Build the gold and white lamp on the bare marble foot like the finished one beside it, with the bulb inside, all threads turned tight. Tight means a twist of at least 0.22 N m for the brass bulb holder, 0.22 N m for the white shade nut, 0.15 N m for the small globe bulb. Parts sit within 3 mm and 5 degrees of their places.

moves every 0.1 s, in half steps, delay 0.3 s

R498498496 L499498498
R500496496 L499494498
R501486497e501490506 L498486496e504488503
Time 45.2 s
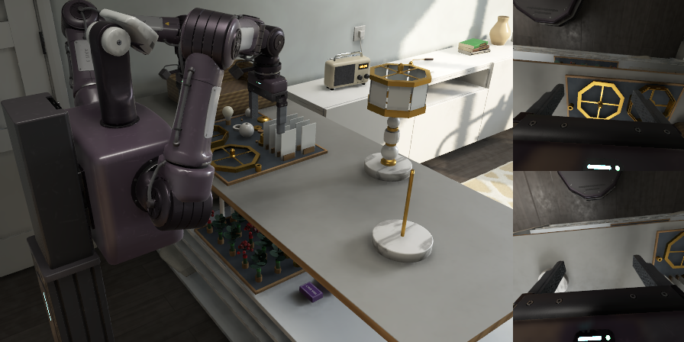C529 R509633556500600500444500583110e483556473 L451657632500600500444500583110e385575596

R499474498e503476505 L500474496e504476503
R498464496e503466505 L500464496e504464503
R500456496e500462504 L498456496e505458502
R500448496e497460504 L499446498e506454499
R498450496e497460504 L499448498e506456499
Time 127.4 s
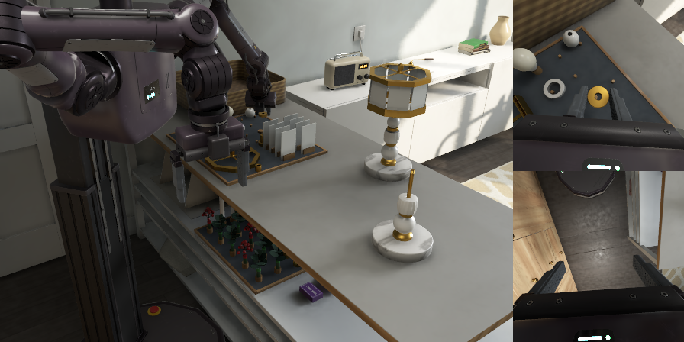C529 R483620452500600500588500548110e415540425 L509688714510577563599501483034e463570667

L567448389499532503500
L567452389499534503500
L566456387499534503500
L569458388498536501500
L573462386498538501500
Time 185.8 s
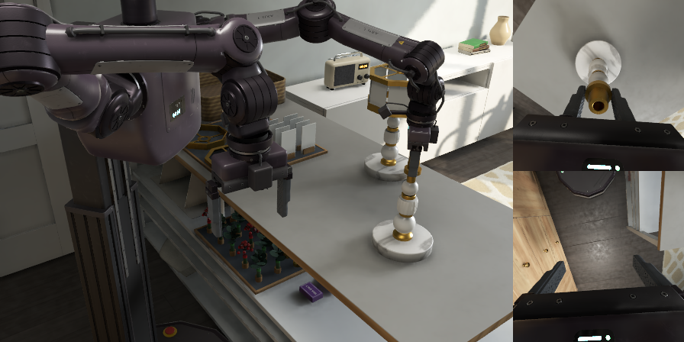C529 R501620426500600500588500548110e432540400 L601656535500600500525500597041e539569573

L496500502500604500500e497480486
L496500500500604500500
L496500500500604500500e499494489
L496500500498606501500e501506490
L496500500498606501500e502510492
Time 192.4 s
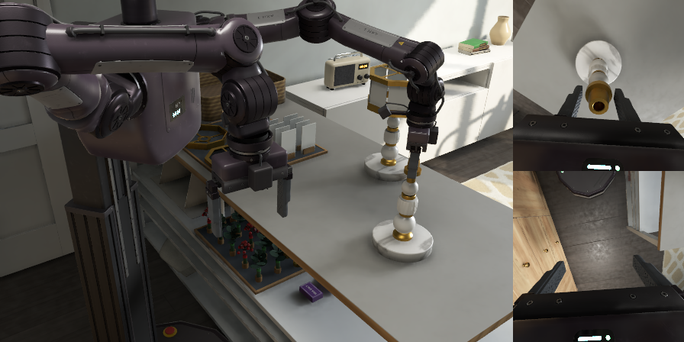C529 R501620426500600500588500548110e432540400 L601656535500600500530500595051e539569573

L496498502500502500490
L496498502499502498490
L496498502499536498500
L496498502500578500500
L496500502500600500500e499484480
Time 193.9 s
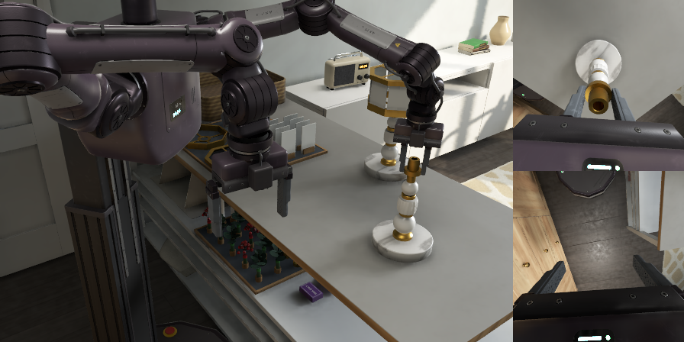C529 R501620426500600500588500548110e432540400 L601656535500600500591500458041e538564572

L494500501500604500500e501504490
L494500501500604500500e502510492
L494500501500604500500e503510489
L494500501500604500500e503510489
L492500502500604500500
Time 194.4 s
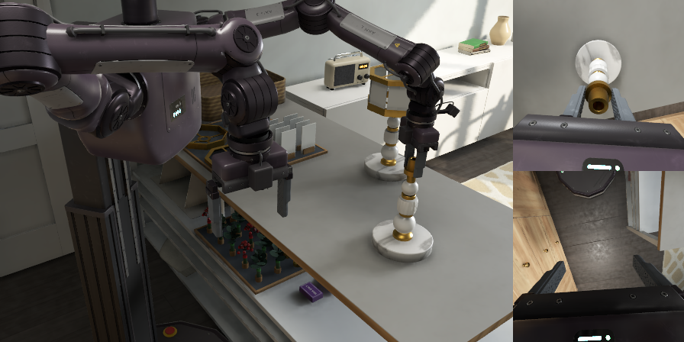C529 R501620426500600500588500548110e432540399 L601656535500600500512500401041e538564572

L493500504500604500500e501504490
L495500503501604502500e501510490
L495500503500604500500e503510489
L495500503500604500500e501506490
L495500503500604500500e501506490
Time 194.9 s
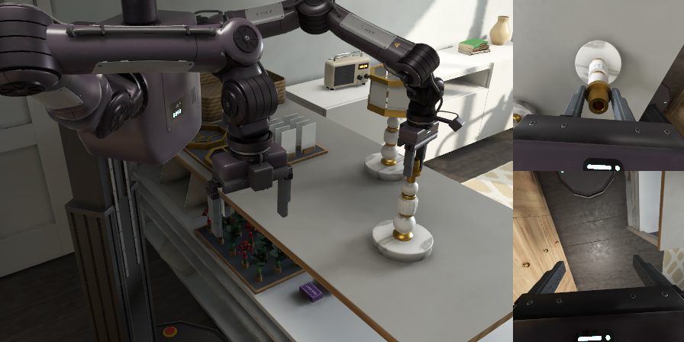C529 R501621426500600500588500548110e432540399 L601656535500600500423500437041e538564572

L495500503500606500500
L495500503500606500500
L495500503500602500500
L496500505500568500500
L496500505500526500500
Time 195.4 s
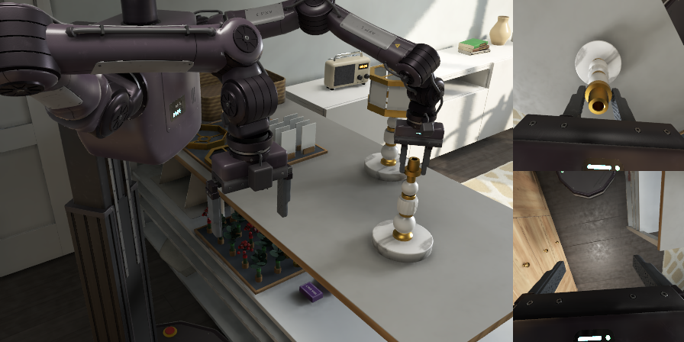C529 R501620426500600500588500548110e432540399 L601656535500600500405500531041e538563572

hold
hold
L496500502500498500510
hold
hold
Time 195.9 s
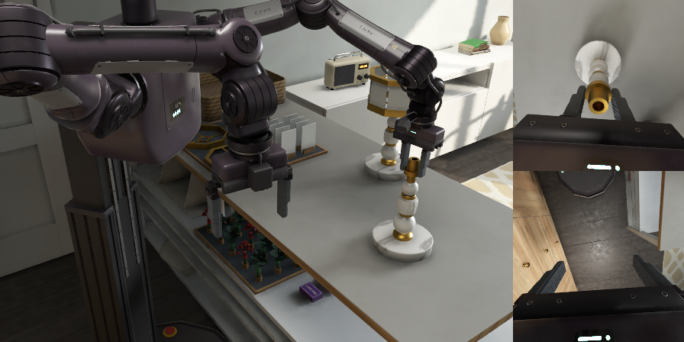C529 R501621426500600500588500548110e432540399 L601656535499600500433500574041e537560570

hold
hold
L497498504
L497498504499484498500
L498498501501442497500
L498498501500408500500
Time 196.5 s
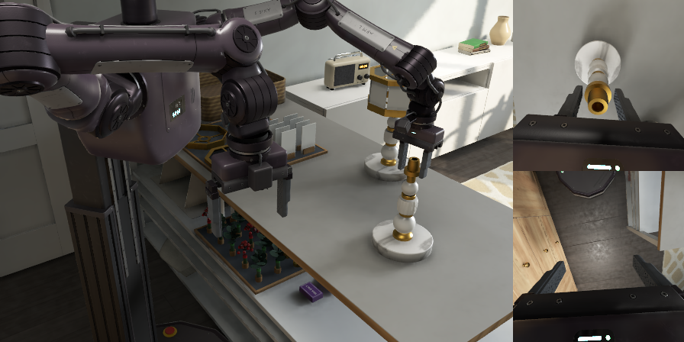C529 R501620426500600500588500548110e432540399 L601657535499600500432500574051e537560570

L499498503500398500500
L497500504500396500500
L496498502500396500500
L496498502500396500500
L496500502500396500500
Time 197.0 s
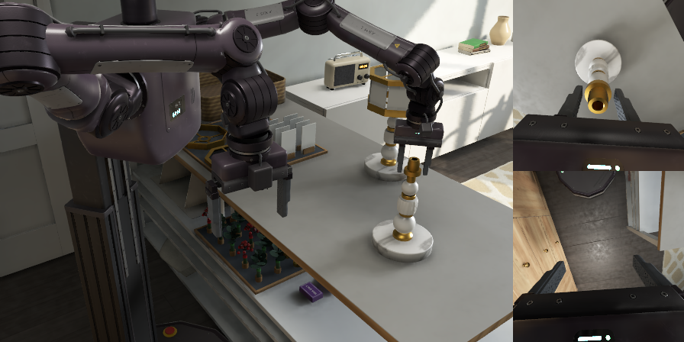C529 R501620426500600500588500548110e432540400 L601656535500600500401500513051e538564572

L496498502500396500500
L496498502500394500500e501508490
L496498502500394500500e501500488
L496498500500396500500
L496498500500396500500e501506490
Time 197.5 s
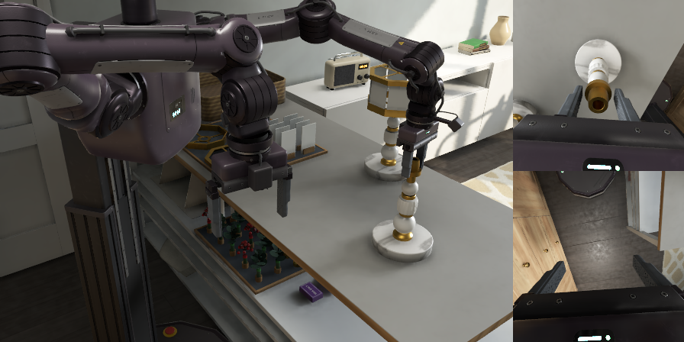C529 R501620426500600500588500548110e432540399 L601656535500600500436500423051e539570574

L496500502500396500500e500498491
L498498501500396500500
L496500502500396500500e501506490
L496500502500396500500e500498491
L496498502500396500500
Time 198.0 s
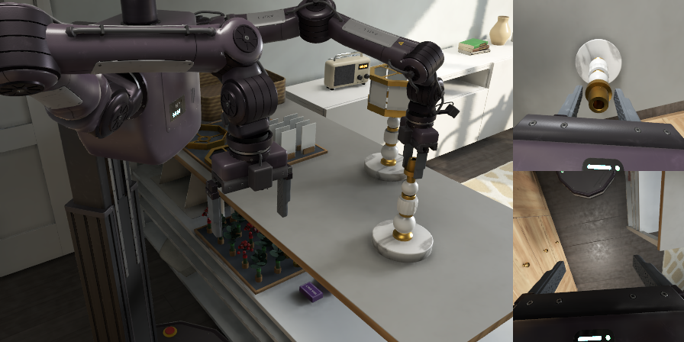C529 R501620426500600500588500548110e432540400 L601656535500600500531500405051e539569573

L496498502500394500500e501504490
L497500504500394500500e501496488
L496498502500396500500
L496498502500396500500e501508490
L497500504500396500500e501500488
